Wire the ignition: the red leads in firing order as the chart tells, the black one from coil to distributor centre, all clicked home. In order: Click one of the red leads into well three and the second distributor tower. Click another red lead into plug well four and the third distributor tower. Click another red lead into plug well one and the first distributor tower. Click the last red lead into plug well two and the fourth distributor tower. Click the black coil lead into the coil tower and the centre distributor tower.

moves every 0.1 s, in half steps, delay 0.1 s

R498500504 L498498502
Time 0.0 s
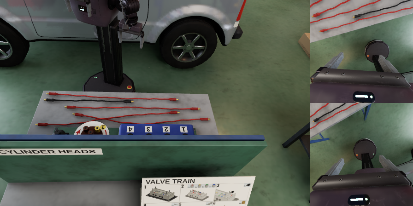C551 R409656527500600500405500530110e349583582 L482676491500600500405500530110e516598559

B503501502
R498498502 B510505508
B519510516
L502502496 B528515523
B535519529
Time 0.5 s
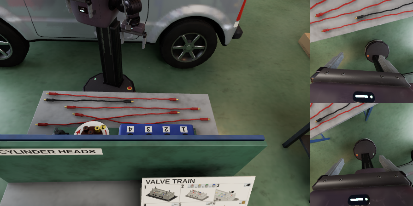C551 R414655519500600500403500526110e352583570 L488675487500600500403500526110e520598555

B542523534
B546525538
B549527541
B549527542
B549527541
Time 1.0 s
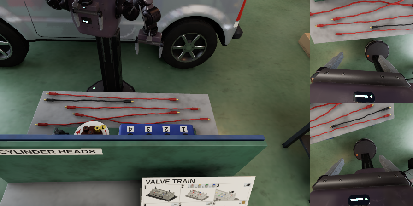C551 R434656489500600500401500511110e364583532 L512676468500600500401500511110e533598542

B546525539
B542523536
B537520531
B530516525
B522511518
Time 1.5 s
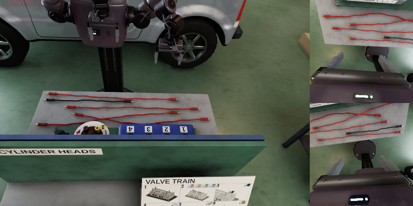C551 R454656467499600500400499498110e379583501 L534676457500600500400500498110e545598533

B513506510
hold
hold
hold
hold
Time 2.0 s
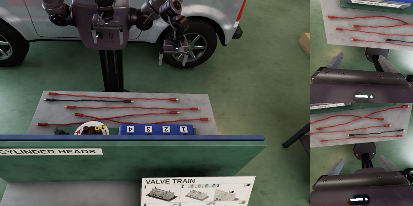C551 R456655465500600500400500497110e381583497 L536675456500600500400500497110e547598532

hold
hold
hold
hold
hold
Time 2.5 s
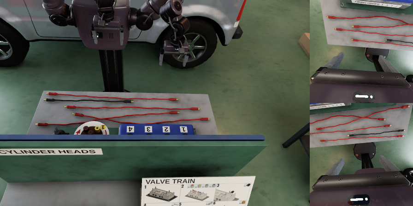C551 R457656464499600500400500497110e381583496 L537676456500600500400500496110e547598531

hold
R498498502 L498496502
R498488500e504488498 L500488500e500488496
R498470500e504472498 L498472500e502470496
R498456502e504460502 L496456502e500458496
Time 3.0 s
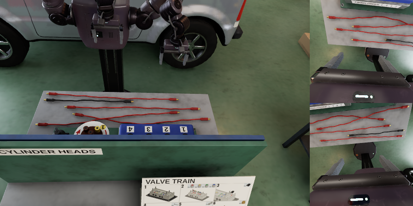C551 R457652464500600500400500497110e381580496 L537672455500600500400500496110e547595531

R496448504e505456506 L496446504e496454498
R496450504e504458504 L498448504e496456498
R498458502e504460500 L498458502e500460496
R498462502e504460498 L498462500e502462496
R498466500e502462496 L498464500e504462496
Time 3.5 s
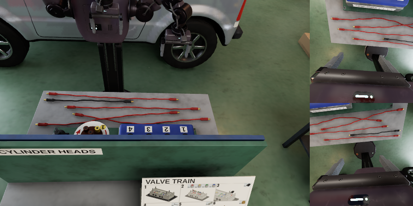C551 R457639464500600500400500497110e382568497 L537660456500600500400500497110e546583531

R496476502e501468490 L496476502e506468495
L496490504
hold
R498500502
hold
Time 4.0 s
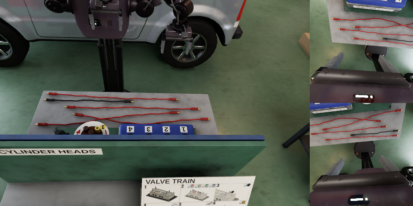C551 R457637464500600500400500497110e381564496 L537657456500600500400500496110e547579531

hold
R494502501500506500500 L496504502498502500500
R488508497498514502495 L494512501498504500495
R481516490496524502500 L494522501496508500500
R476524484496534502490 L492532501492510503490
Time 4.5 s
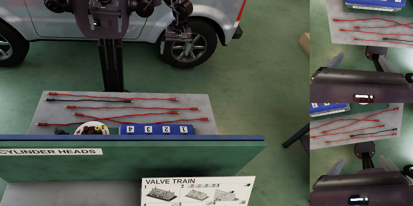C551 R455639463498600499400498507108e381565495 L536660456499600498400499500110e549581532

R470530481496544504500 L492542499490514503500
R464534480495554507494 L490550499490516503494
R459538476493558507500 L488556499490518503500
R457540474490560505494 L488556497488518503494
R457540474490562505500 L488558497486518503500
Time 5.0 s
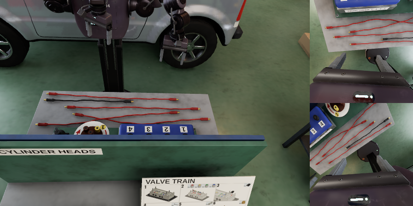C551 R445649456492600496417496556088e378568488 L534675454495599489401497516088e557591534

R457540474490562505494 L488558499486518503494
R459540474488560505500 L490556501488518503500e517528504
R459540474488560505494 L490556499488520503494e512522503
R457542474488562503500 L488558499488520503500
R457542474486560503494e498514478 L488556499488518503494
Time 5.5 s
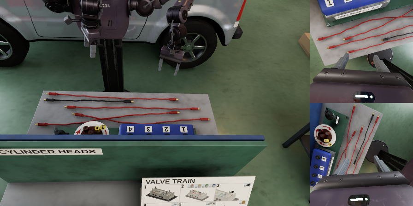C551 R435660449484599493458500591076e377571481 L532690454489597480406496532076e562598535

R457540474486560503500e507502493 L488556499488518503500
R459538476484560504494e507506491 L488556499488518503494
R459538476484560504500e504516478 L490556501488518503500
R457540474484560504494e501520472 L492554499490518501494
R457542472482560504500 L492552497492518501500
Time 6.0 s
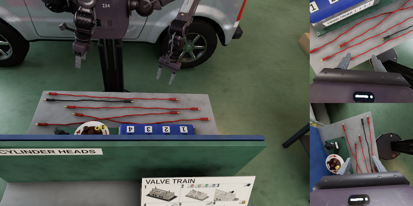C551 R423672440475596491521514597058e376576475 L529708453481594472414498551058e565606533

R457542474482560504494 L492550497492518499494
R459540476480560502500 L496544496494518497500
R459540476480558502494 L500536496499520494494
R457540476480558502500 L506528495503518490500
R455542474478560502494 L509524493505518485494
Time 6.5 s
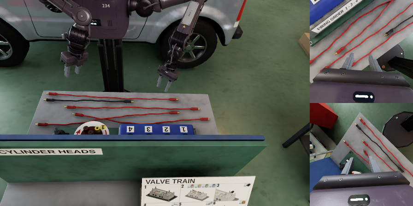C551 R412685433467594491569530566046e375583467 L529720451480594473424503566046e569615528

R455542476478558502500 L511518491508518481500
R457542476478558502494e500528476 L515514488512518477494
R457542476476558500500e500528478 L519510488512518477500
R458542478476554500496 L519508492512516477496
R464534484480544502500 L514506495510512481500e491600467
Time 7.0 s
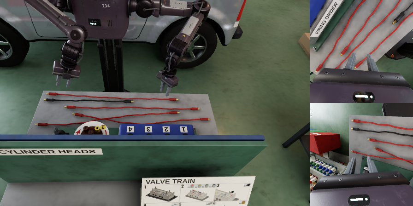C551 R400697425461591491591540512030e373592460 L534724447496599485438509578030e572642520

R473524487484534502500 L508504495509510485500e490550461
R477520488486528501500 L508502495507510487500e494514462
R477520490488528501500 L508502495507510487500e496496462
R479520490488528501500 L507502493507510487500e496486458
R479522490488528499497 L507502493505508489497e496482464
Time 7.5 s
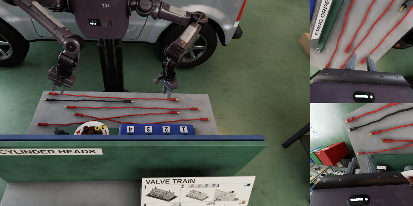C551 R394703422457590492589541482030e372596457 L536726445506599492447510584030e570647513

R477522490486526499497 L508502495505508489497e494478462
R477520490486528501500 L508502497507510487497e494478460
R471528487482538502497 L511504493508512483500e489472447
R462536480476546502500 L517508490510514479500e481468436
R457542476472552503500 L519506486512518477500e477468432
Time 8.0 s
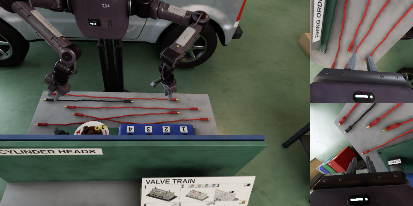C551 R386711417452588493575536444027e371604453 L540727442520598498459511591030e568638499

R457544476472554503500e503524490 L519506486514518476500e471470433
R456544478470554503500e498546484 L519506488514518476500e467472433
R458542478470554503500e492556483 L521504488512518477500e463474435
R457546476470552503500 L519508486512518477500e459482436
R459550474472548503500 L516516482512518477500e455494436
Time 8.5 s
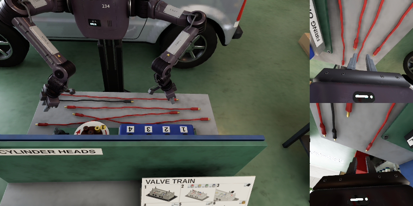C551 R374724410446584495534516407027e370616449 L546730438542591504478506597027e559631482

R469552475476542502500 L512524483510516479500e449500435
R475550476480534504500 L510530483508512483500e448502439
R482546482486522503500 L508530483507510487500
R491538487490512503500 L505528487505508489500
R495526492494506501500 L501522494503506494500
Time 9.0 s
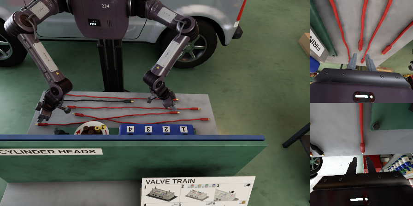C551 R368737403443582497506501400027e373627446 L549737433555583506489501599027e549631470

R500516498498502500500 L500514498
L498506502
R498500502 L498500502
hold
hold
hold
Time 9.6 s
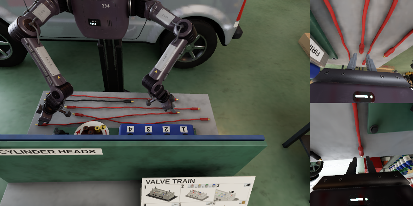C551 R368740402442582497505500400027e375632446 L549740432557582505491500600027e546634467

hold
hold
R498498504 L498496504
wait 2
R498506502 L500506502500498500500
R498516502500498500500 L500518502500496500500
R498528502 L500528502500496498500
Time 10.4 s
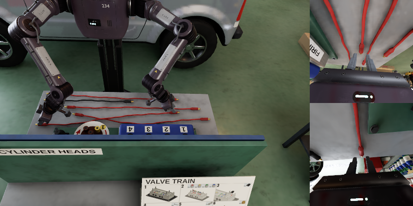C551 R368741403443582497505500400027e375632446 L549741432557582506490500600027e546634467

R500534502500498500500e502542500 L498534502500496500500e489514489
R500530502e498542502 L498530502e485518487
R496522502e502530502 L498520502
Re502516502 L498510502
R498502502
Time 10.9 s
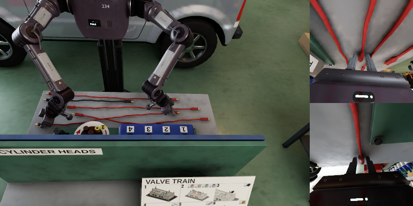C551 R368749402442582496506500400027e375640446 L549748432557582507488500599027e543639465

L500504502500500500500
R498504502500500500473 L500504502500500500473
hold
hold
hold
hold
